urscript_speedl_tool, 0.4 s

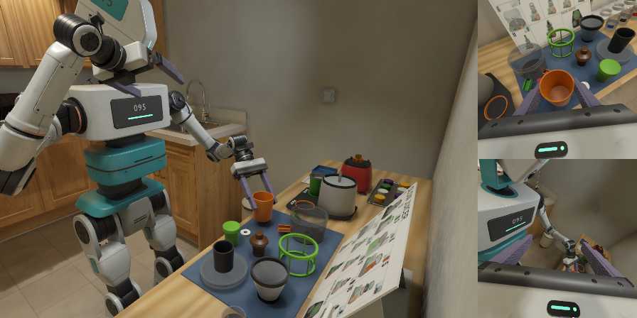R -227 48 758, 28 41 87, 94 -29 -17, 128. L 92 445 812, 36 69 -63, -87 0 -49, 74. Base. Camera 531, 0 33 95, 100 -1 0

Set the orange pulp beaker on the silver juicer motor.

speedl(in_tool([0.000, 0.000, 0.000, 0.00, 0.00, 0.00]), a=5) # right
rq_move(0) # right
speedl(in_tool([0.044, -0.214, -0.064, 0.48, 0.00, -0.46]), a=5) # left
rq_move(118) # left
set_base([0.000, 0.000, 0.000])
